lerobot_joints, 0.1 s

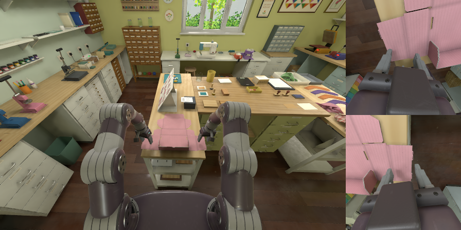R joints 9 56 -4 95 14 35 -27, 510 -226 40, -1 14 -99, 12 -98 -14, 60. L joints 3 40 23 83 11 37 -34, 494 188 51, -3 -11 -99, -37 -92 12, 60. Torso joints 770. Base. Camera 25 0 769, 72 0 -70, 0 -100 0
{"right_j1.pos": 8.6, "right_j2.pos": 56.4, "right_j3.pos": -4.5, "right_j4.pos": 95.3, "right_j5.pos": 13.6, "right_j6.pos": 34.9, "right_j7.pos": -26.6, "right_grip.pos": 64, "left_j1.pos": 3.1, "left_j2.pos": 39.7, "left_j3.pos": 22.7, "left_j4.pos": 83.4, "left_j5.pos": 10.7, "left_j6.pos": 36.8, "left_j7.pos": -33.5, "left_grip.pos": 64, "t1.pos": 770.4, "forward.pos": 0.0, "left.pos": 0.0, "turn_left.pos": 0.0}

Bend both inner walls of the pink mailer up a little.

{"right_j1.pos": 9.3, "right_j2.pos": 58.4, "right_j3.pos": -3.7, "right_j4.pos": 94.0, "right_j5.pos": 14.8, "right_j6.pos": 33.2, "right_j7.pos": -22.4, "right_grip.pos": 64, "left_j1.pos": 5.9, "left_j2.pos": 42.7, "left_j3.pos": 22.1, "left_j4.pos": 81.0, "left_j5.pos": 13.1, "left_j6.pos": 36.3, "left_j7.pos": -20.8, "left_grip.pos": 64, "t1.pos": 770.4, "forward.pos": 0.0, "left.pos": -0.2, "turn_left.pos": 0.0}
